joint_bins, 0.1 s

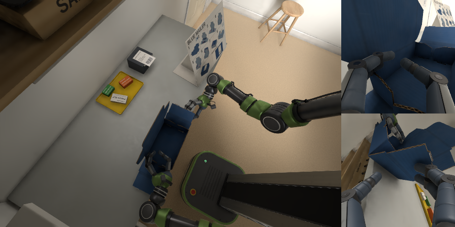R joints 27 4 70 44 -101 -84, 464 -177 856, 35 93 -8, 47 -10 88, 60, tips 0 -40 145, 12 37 146, -12 38 146. L joints 13 3 62 80 -99 -30, 514 83 875, 65 -76 -2, -76 -64 -12, 20, tips 0 13 141, 12 -14 144, -12 -35 146. Torso joints 696. Base. Camera 470 178 1617, 10 -38 -92, -89 -45 9

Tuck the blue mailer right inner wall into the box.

124 125 136 126 135 124 122 128 128 128 128 128 128 128 128 128 128 128 128 128 128 128 70 128 130 129 128 127 128 128 127 128 128 128 128 128
